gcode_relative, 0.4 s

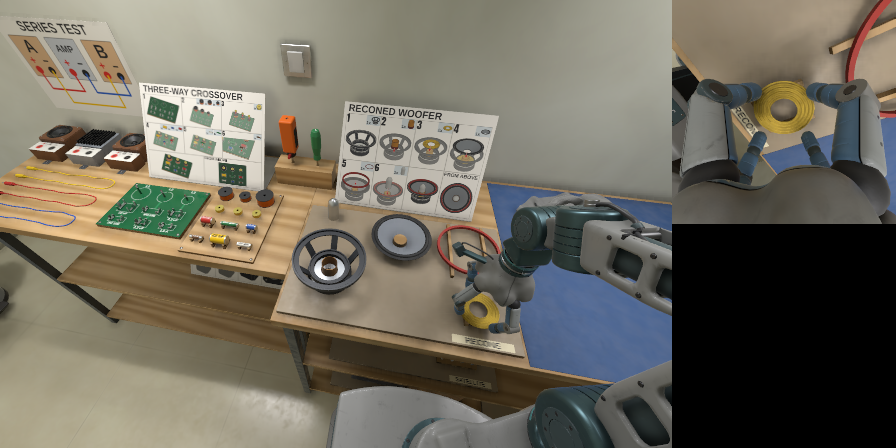R 370 -92 50, 0 0 -100, 36 -93 0, 84, tips 0 -51 158, 51 0 158, 0 51 157, -51 0 157. Base. Camera 17 177 655, 66 12 -75, 18 -98 0

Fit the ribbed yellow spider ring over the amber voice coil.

G91 G1 X-0.3 Y0.0 Z-5.5 A0.0 B0.0 C0.0 S85.4
